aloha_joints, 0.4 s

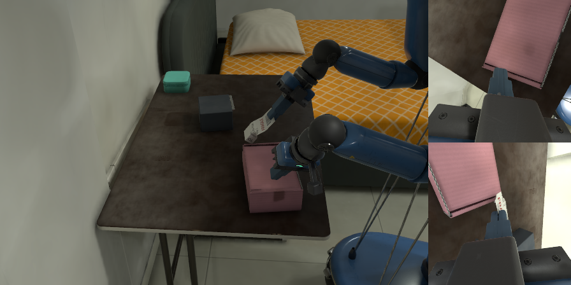R joints -5 -16 132 0 -74 -81, 465 -180 162, 66 6 -75, 75 -9 66, 0. L joints -9 4 109 27 -88 -77, 516 47 137, 31 -50 -81, -94 -7 -32, 0. Torso joints 668. Camera 763 884 828, -10 -82 -57, -99 15 -4
[-0.155, 0.075, 1.909, 0.464, -1.538, -1.340, 0.00, -0.087, -0.278, 2.300, 0.007, -1.294, -1.421, 0.00, 0.668]

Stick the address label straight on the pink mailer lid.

[-0.154, 0.076, 1.907, 0.466, -1.537, -1.342, 0.00, -0.546, -0.379, 2.117, -0.648, -0.805, -0.772, 0.00, 0.668]
